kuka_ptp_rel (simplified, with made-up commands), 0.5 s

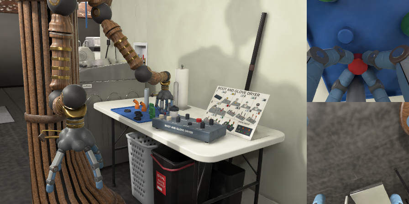R joints 5 -5 50 112 4 -109 -119, 301 -600 92, 0 0 -100, 42 91 0, 195, tips 0 -110 179, 109 0 179, 0 109 179, -109 0 179. L joints -11 37 94 89 -37 -87 -91, 433 637 32, 0 0 -100, -99 16 0, 26, tips 0 23 177, 23 0 178, 0 -23 178, -23 0 178. Torso joints 494. Base. Camera 720 -1440 547, -17 96 -20, 98 18 2

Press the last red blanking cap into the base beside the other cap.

L: PTP_REL {A1 -0.87, A2 3.48, A3 -2.84, A4 10.04, A5 -3.83, A6 -9.32, A7 -3.34}
L: GRIP(11.4)
